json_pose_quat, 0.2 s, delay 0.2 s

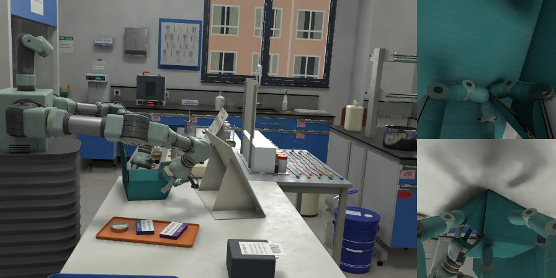R 542 -77 920, -40 59 -70, -92 -30 27, 66, tips 0 -41 143, 35 21 143, -35 21 143. L 437 113 853, -26 -31 -91, -59 -70 41, 0, tips 0 12 134, 6 -1 130, -6 -2 130. Base. Camera 279 -1675 1389, 25 95 -17, 97 -25 5
{"right": {"position": [0.542, -0.077, 0.920], "rotation": [0.112, -0.715, 0.582, 0.371], "gripper": 0.066, "thumb": [0.000, -0.041, 0.143], "index": [0.035, 0.021, 0.143], "middle": [-0.035, 0.021, 0.143]}, "left": {"position": [0.437, 0.113, 0.853], "rotation": [0.195, 0.920, -0.333, -0.070], "gripper": 0.000, "thumb": [0.000, 0.012, 0.134], "index": [0.006, -0.001, 0.130], "middle": [-0.006, -0.002, 0.130]}, "base": [0.000, 0.000, 0.000]}

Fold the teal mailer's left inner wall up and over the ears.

{"right": {"position": [0.511, -0.058, 0.921], "rotation": [0.101, -0.719, 0.635, 0.265], "gripper": 0.074, "thumb": [0.000, -0.044, 0.146], "index": [0.038, 0.022, 0.147], "middle": [-0.042, 0.022, 0.148]}, "left": {"position": [0.432, 0.111, 0.838], "rotation": [0.202, 0.918, -0.332, -0.079], "gripper": 0.006, "thumb": [0.000, -0.005, 0.120], "index": [-0.012, 0.007, 0.114], "middle": [0.011, 0.006, 0.114]}}
